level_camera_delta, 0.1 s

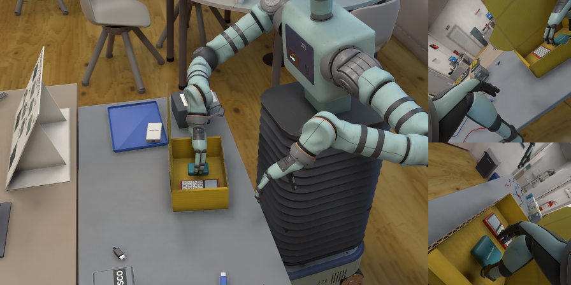R -47 987 1170, -12 99 0, 8 1 -100, 59, tips 13 3 105, 18 75 105, 3 75 105. L 157 883 935, 0 100 0, 94 0 34, 81, tips 13 10 103, 18 -89 104, 3 -89 105. Base. Camera 1025, 0 61 79, 100 0 0

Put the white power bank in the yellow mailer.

R499458501500500500501t500500500i500500500m500500500 L500500500 B500500500
